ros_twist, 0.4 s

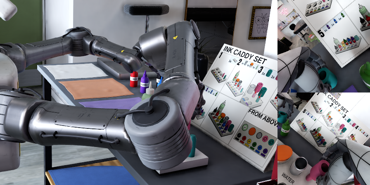R 541 -256 129, 2 -2 -100, 100 8 2, 35, tips 14 24 134, 26 75 135, 7 76 135, -11 47 60. L 700 53 40, 0 1 -100, -100 5 0, 36, tips 14 -24 134, 26 -75 135, 7 -76 135, -11 -47 60. Base. Camera -56 -1136 525, 44 85 -31, 90 -44 6

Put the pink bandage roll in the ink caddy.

right_twist: {linear: {x: -0.001, y: 0.000, z: -0.054}, angular: {x: 0.00, y: 0.00, z: 0.00}}
right_gripper: {position: 0.020}
right_thumb: {thumb_x: 0.000, thumb_y: 0.000, thumb_z: 0.000}
right_index: {index_x: 0.000, index_y: 0.000, index_z: 0.000}
right_middle: {middle_x: 0.000, middle_y: 0.000, middle_z: 0.000}
right_ring: {ring_x: 0.000, ring_y: 0.000, ring_z: 0.000}
left_twist: {linear: {x: 0.000, y: 0.000, z: 0.001}, angular: {x: 0.00, y: 0.00, z: 0.00}}
left_gripper: {position: 0.021}
left_thumb: {thumb_x: -0.002, thumb_y: 0.000, thumb_z: 0.000}
left_index: {index_x: 0.000, index_y: 0.000, index_z: 0.000}
left_middle: {middle_x: 0.000, middle_y: 0.000, middle_z: 0.000}
left_ring: {ring_x: 0.000, ring_y: 0.000, ring_z: 0.000}
cmd_vel: {linear: {x: 0.000, y: 0.000}, angular: {z: 0.000}}
